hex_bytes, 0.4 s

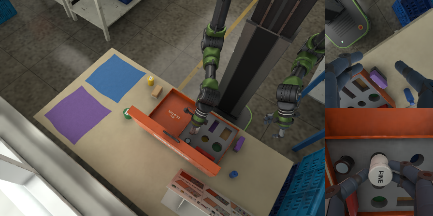R 185 1080 444, 2 100 1, 53 -2 85, 30, tips 0 -23 144, 12 24 146, -12 24 146. L 544 1014 414, 0 100 0, 22 0 -98, 55, tips 0 37 146, 12 -35 146, -12 -35 147. Base. Camera 1964, 1 89 46, 100 -1 0

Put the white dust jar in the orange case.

8117F881C800800800E248008008008008008008008008008008008008008008008F7800800800800800800800800800800800800
